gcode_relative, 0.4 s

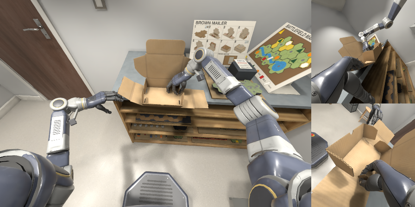R 592 -110 876, 2 -19 -98, -2 98 -19, 23, tips 18 48 122, 21 62 125, 3 110 123, -13 110 120, -29 108 100. L 473 249 871, 27 -61 -75, -34 66 -66, 95, tips 15 14 122, 21 -97 126, 4 -96 125, -12 -98 122, -28 -100 105. Base. Head 3 51. Camera 107 5 1366, 62 4 -78, 6 -100 0

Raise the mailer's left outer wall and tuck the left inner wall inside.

T1 G91 G1 X0.0 Y0.0 Z0.0 A0.0 B0.0 C0.0 S7.8
T2 G91 G1 X-1.8 Y-27.1 Z43.7 A-0.4 B3.2 C5.9 S65.7
T2 M100 (thumb) 0.0 -23.0 4.5
T2 M100 (index) -0.1 11.7 1.0
T2 M100 (middle) 0.4 6.0 0.2
T2 M100 (little) 0.0 2.3 0.8
